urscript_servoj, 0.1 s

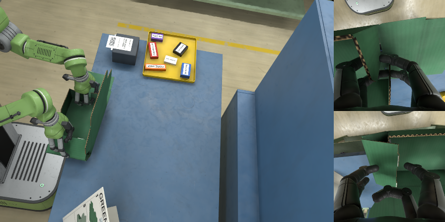R joints -19 -30 26 120 127 128 65, 368 -130 916, 27 -3 -96, 8 100 0, 53, tips 19 -29 139, 18 41 147, -18 -21 98, -18 -60 147. L joints -15 -24 25 102 142 113 55, 391 116 833, 18 -3 -98, 22 98 1, 0, tips 20 -14 128, 18 -27 134, -18 -6 130, -18 8 128. Torso joints 781. Base. Camera 641 -627 2064, 6 52 -85, 99 11 13
servoj([-0.3246, -0.5152, 0.4599, 2.0977, 2.2251, 2.2427, 1.1355]) # right
rq_move(147) # right
set_thumb([0.019, -0.029, 0.139]) # right
set_index([0.018, 0.041, 0.147]) # right
set_middle([-0.018, -0.021, 0.098]) # right
set_ring([-0.018, -0.060, 0.147]) # right
servoj([-0.2674, -0.4246, 0.4450, 1.7775, 2.4758, 1.9788, 0.9646]) # left
rq_move(255) # left
set_thumb([0.020, -0.014, 0.128]) # left
set_index([0.018, -0.027, 0.134]) # left
set_middle([-0.018, -0.006, 0.130]) # left
set_ring([-0.018, 0.008, 0.128]) # left
set_torso([0.781])
set_base([0.000, 0.000, 0.0000])

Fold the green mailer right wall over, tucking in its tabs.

servoj([-0.2986, -0.5165, 0.4548, 2.1065, 2.2551, 2.2304, 1.1275]) # right
set_thumb([0.019, -0.028, 0.139]) # right
set_middle([-0.018, -0.021, 0.097]) # right
set_ring([-0.018, -0.061, 0.146]) # right
servoj([-0.2695, -0.4236, 0.4423, 1.7758, 2.4755, 1.9730, 0.9693]) # left
set_thumb([0.019, -0.027, 0.112]) # left
set_index([0.018, -0.002, 0.125]) # left
set_middle([-0.018, 0.004, 0.124]) # left
set_ring([-0.018, -0.001, 0.123]) # left
set_base([0.000, 0.000, -0.0004])
